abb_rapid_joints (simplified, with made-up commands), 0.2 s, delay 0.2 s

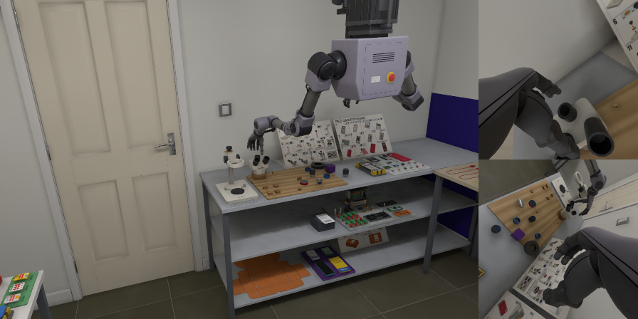R joints 11 43 125 65 -95 -61, 459 -350 1212, 34 -24 -91, 10 97 -22, 53, tips 15 13 124, 24 81 125, 5 81 125, -11 40 66, -27 38 59. L joints 24 -1 66 5 -54 -9, 614 242 968, -1 -2 -100, -99 13 1, 93, tips 15 8 124, 25 -97 127, 5 -102 125, -16 -102 122, -39 -99 105. Torso joints 762. Base. Camera -1225 1216 1639, 86 -39 -33, -43 -90 -5
T_ROB_R: MoveAbsJ [11.1,43.4,125.4,65.5,-95.4,-60.9], v10, fine, tool0;
T_ROB_R: g_MoveTo 53.4;
T_ROB_R: Set_thumb [15.0,12.6,124.1];
T_ROB_R: Set_index [23.6,80.7,124.8];
T_ROB_R: Set_middle [5.0,81.2,124.7];
T_ROB_R: Set_ring [-11.3,40.0,65.9];
T_ROB_R: Set_little [-27.1,37.7,59.1];
T_ROB_L: MoveAbsJ [23.6,-1.2,66.4,5.3,-54.1,-8.9], v10, fine, tool0;
T_ROB_L: g_MoveTo 92.6;
T_ROB_L: Set_thumb [14.6,7.9,124.1];
T_ROB_L: Set_index [25.1,-97.3,126.8];
T_ROB_L: Set_middle [5.0,-102.1,125.2];
T_ROB_L: Set_ring [-15.7,-101.9,121.9];
T_ROB_L: Set_little [-39.0,-98.6,105.0];
Set_torso [761.6];
Set_base [0.0,0.0,0.0];

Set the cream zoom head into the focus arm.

T_ROB_R: MoveAbsJ [11.2,43.4,125.4,65.6,-95.5,-60.9], v10, fine, tool0;
T_ROB_R: g_MoveTo 53.5;
T_ROB_R: Set_thumb [15.0,12.2,124.1];
T_ROB_R: Set_index [23.6,80.8,124.9];
T_ROB_R: Set_middle [5.0,81.8,124.7];
T_ROB_R: Set_ring [-11.4,40.2,65.8];
T_ROB_R: Set_little [-27.1,37.8,59.2];
T_ROB_L: MoveAbsJ [23.8,-1.5,65.5,4.2,-52.6,-9.4], v30, fine, tool0;
T_ROB_L: g_MoveTo 92.7;
T_ROB_L: Set_thumb [14.6,8.2,124.0];
T_ROB_L: Set_index [25.6,-101.0,125.3];
T_ROB_L: Set_middle [5.0,-102.7,126.0];
T_ROB_L: Set_ring [-16.0,-101.9,122.0];
T_ROB_L: Set_little [-39.5,-99.5,104.5];
Set_base [0.0,0.1,0.0];
